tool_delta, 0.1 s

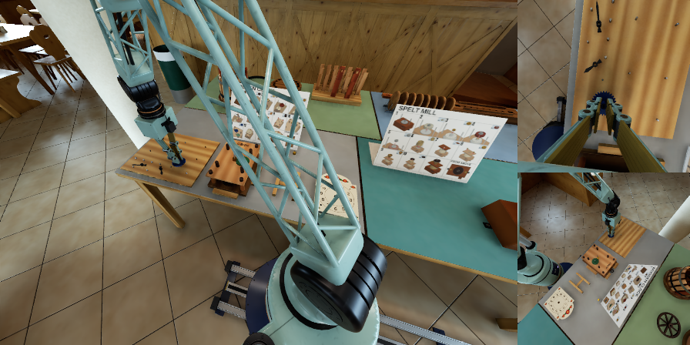R -393 594 583, 0 100 1, 29 -1 96, 12. Base. Head -30 50. Camera 671, 0 77 64, 100 0 0

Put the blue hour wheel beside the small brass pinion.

R468508459500499500495
